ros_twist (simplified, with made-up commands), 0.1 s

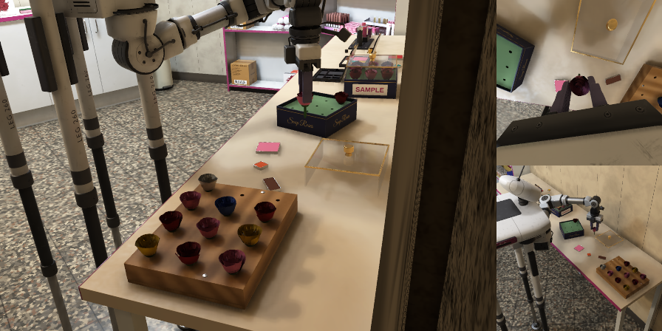R 672 46 169, 0 -1 -100, 53 -85 1, 33. Base. Camera 1050 -928 510, -43 78 -44, 89 46 -6

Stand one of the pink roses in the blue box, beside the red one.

twist: {linear: {x: -0.043, y: 0.232, z: -0.008}, angular: {x: 0.06, y: 0.04, z: -0.01}}
gripper: {position: 0.030}
cmd_vel: {linear: {x: 0.000, y: 0.000}, angular: {z: 0.00}}
